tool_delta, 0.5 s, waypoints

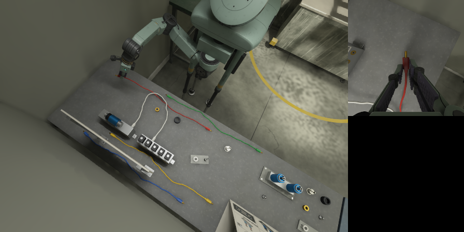R -265 833 586, -39 92 -2, 7 5 100, 14. Base. Camera 968, 6 93 36, 100 -7 0

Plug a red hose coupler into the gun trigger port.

R515449486509507459486
